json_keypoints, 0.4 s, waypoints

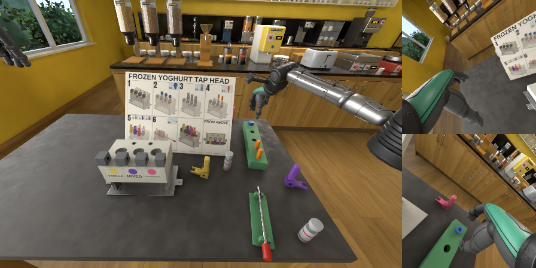R 707 -392 110, 0 1 -100, 98 -20 -1, 59, tips 15 10 125, 24 84 125, 7 84 126, -10 41 65, -22 40 59. L 580 315 339, 1 0 -100, -100 1 -1, 96, tips 15 12 123, 21 -106 124, 4 -106 125, -13 -107 122, -28 -104 102. Base. Head -12 28. Camera 158 -19 434, 78 -18 -60, -21 -98 3
{"right": {"points": [708.0, -392.9, 230.2, 669.0, -383.8, 110.5, 745.9, -399.9, 110.0], "thumb": [14.5, 10.1, 124.6], "index": [23.5, 83.6, 125.5], "middle": [6.7, 83.6, 125.6], "ring": [-10.2, 40.7, 65.4], "little": [-21.7, 39.5, 59.2]}, "left": {"points": [579.7, 314.6, 459.0, 522.3, 315.6, 338.7, 638.3, 314.7, 339.4], "thumb": [15.0, 12.0, 123.1], "index": [21.1, -105.6, 124.2], "middle": [4.0, -106.2, 125.3], "ring": [-12.5, -106.9, 121.5], "little": [-28.1, -104.4, 102.2]}, "base": [0.0, 0.0, 0.000], "head": [-0.211, 0.488]}

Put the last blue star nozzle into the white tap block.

{"right": {"points": [714.5, -397.3, 225.7, 676.6, -388.4, 105.6, 753.6, -404.6, 105.9], "thumb": [14.6, 9.5, 124.6], "index": [23.5, 83.8, 125.5], "middle": [6.7, 83.7, 125.6], "ring": [-10.2, 40.7, 65.0], "little": [-21.4, 39.5, 59.0]}, "left": {"points": [579.1, 314.8, 459.3, 521.8, 315.7, 339.0, 637.8, 314.8, 339.6]}, "base": [0.0, -0.1, 0.000]}
